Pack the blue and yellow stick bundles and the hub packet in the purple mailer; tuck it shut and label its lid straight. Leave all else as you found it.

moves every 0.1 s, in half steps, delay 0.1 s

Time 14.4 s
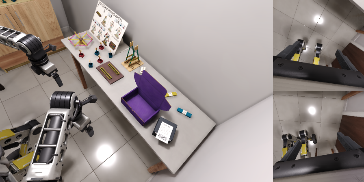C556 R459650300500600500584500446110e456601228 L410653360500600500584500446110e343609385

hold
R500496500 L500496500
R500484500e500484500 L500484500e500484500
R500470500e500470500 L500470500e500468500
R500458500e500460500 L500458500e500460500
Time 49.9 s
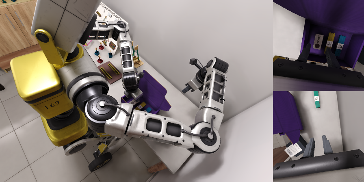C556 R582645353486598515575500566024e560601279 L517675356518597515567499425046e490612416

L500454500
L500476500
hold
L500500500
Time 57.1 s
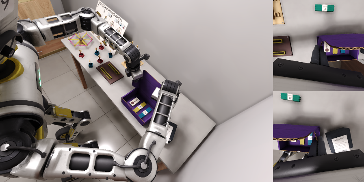C556 R550660336512598517583500444002e515606260 L518660373519598510546500411002e452599414

R491500508500538500500e501494510 L505502490500462500500e518496481
R492500510500538500500e501490513 L508502490500462500500e517502480
R494500508500536500500 L509502492499464501500e515504478
R495500507501528501500 L507502493499472501500e512500484
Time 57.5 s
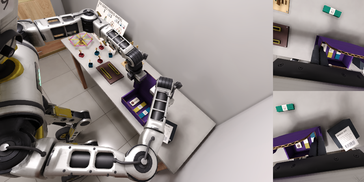C556 R549660337517598513563500422002e515606262 L519660371515598515570500428002e456598410

R497500506501520499500 L503502494499480499500
R494504500506510495500 L499504493505490493500
R492506494509504489500 L492506491509498489500
R488508490515500484500e494506452 L488510487515500484500
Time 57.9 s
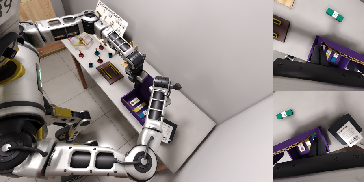C556 R547660337523596515552501415002e515607260 L519660370517596521579499438002e457598407

R486512488519500480500e491506443 L485512487518500478500
R485514487520500477500 L485514487520500477500
R484516485521500476500 L485516487521500476500
R485516487520500477500 L487518485520500477500
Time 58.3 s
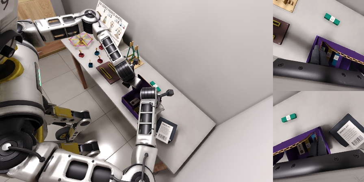C556 R544663334539587530553505415002e512610247 L516663367534587535578495438002e458597406

R486518488520500477500 L485518487521502478500
R488518490520496477500 L486518488522504480500
R489520488518492475500 L486520491522506480500
R491520490515490475500 L486522491524508481500
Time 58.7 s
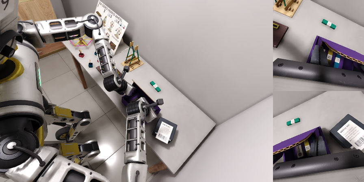C556 R541667332554572544557508418002e507616237 L512667364549573548575492435002e461600401

R492522488515492472500 L488522492526508481500
R493522490515492472500 L490524492526508481500
R493522490514492474500 L490524492525508483500
R495522491514494474500 L490524495526508481500
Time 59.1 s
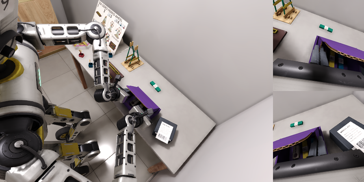C556 R540671329564553555563505422002e501624229 L510671363562554557570495429002e465605392

R495522494514494474500 L492524497525506483500
R499518496511494476500e481526491 L494520497522504485500e506524459
R497514497506496483500 L497514497517504490500
R499508499503498492500 L499508499509502495500
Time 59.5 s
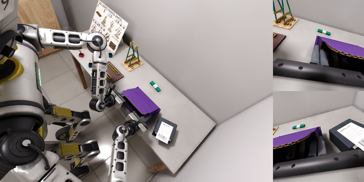C556 R539676328570536562566500425002e496630227 L509675362569536562567499426002e466611384

hold
hold
R500500503499500501514
hold
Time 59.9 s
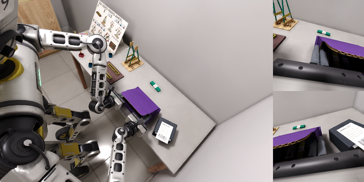C556 R539676328570534562566500425002e495631227 L508676362570535562567500426002e466611384

hold
hold
R499498496
R485492484
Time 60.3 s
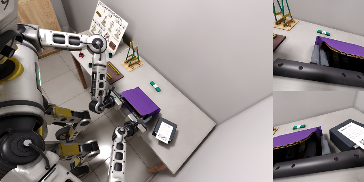C556 R539676328570535562567500425016e496631227 L508676362570535562567500425002e466611384

R470484473
R459474467497500503500
R449466465492500510500
R443456470483500520500
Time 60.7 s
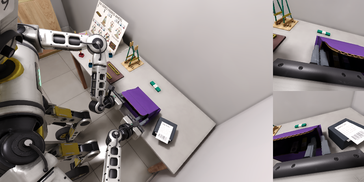C556 R531671322569538562566500425016e493628221 L508676362570535562567500425002e466611384

R440448479475500529503
R439448496469500534500
R443452511466500539500e552464548
R450462532464500541500e568470581
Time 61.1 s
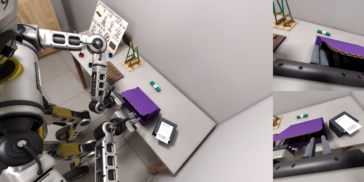C556 R517659320556567550566501425019e499617222 L508676362570535562567500425002e466611384

R461470546464500541500
R472480552466500537500
R482488549470500533500
R495500539476500527500 L501498501499500501500
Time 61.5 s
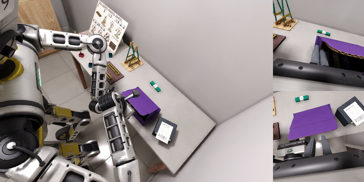C556 R510655330534589529566500425019e511613244 L508676362570535562567500425002e466611384

R504508529485500519500 L501498501497500503514
R505508514492500510500 L501498501497500503500
hold
hold
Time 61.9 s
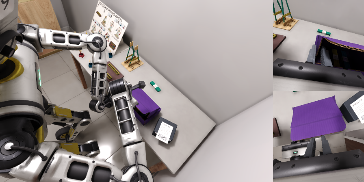C556 R511655334526594522566500425019e513612251 L509675362569537562567500425016e466611385

L497498497
L482490484
L464482473
L444480486499494501500e502498496
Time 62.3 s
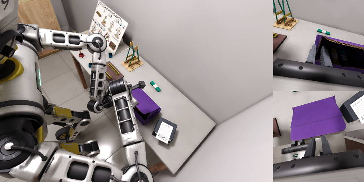C556 R511655334526594523566500425019e513612251 L505673359569537562567500425016e466611384

L432482508494488503512e504478499
L444478543484486506500e495458539
L470472571475486512524e476450589
L509460570465492515500e459430613
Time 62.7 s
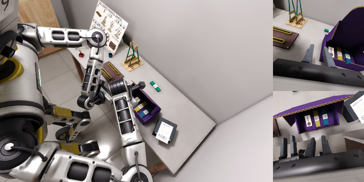C556 R511656334526594523566500425019e513612251 L493668367561548563573496432044e464603393

L547448549455502516517e442418609
R500500500 L571448527453512516500
L580458511454524518513
L584480491459538518500
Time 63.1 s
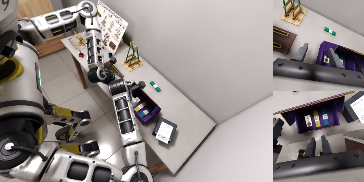C556 R511656334526594523566500425019e513612251 L507658374557574537569482430074e451589415

L586498473467548514511
L583514460471554510500e491510511
L576522456474554507510e506514497
L569524457477552507500e519516483
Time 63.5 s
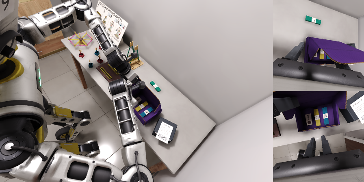C556 R511656334526594523566500425019e513612251 L523659368557582501545470416095e447589419

L562524458480548508500e525518474
L559528460483546508510
L557536462484546506500
L549550450483542508500e536598451
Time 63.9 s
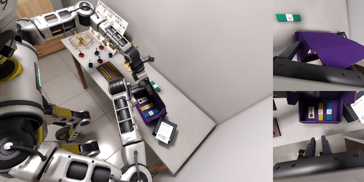C556 R510655334526594523566500425019e513612251 L537660362549582470516458410106e451594415

L527580446490530512500
R506504495 L504598442497518511500
L489580467
R500500503 L480546475
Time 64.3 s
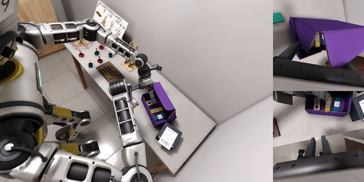C556 R511656333526594523566500425019e513613251 L542672355542579456500451413104e456611408

L481528479
L487526482501504507500
hold
L489526485498502507503
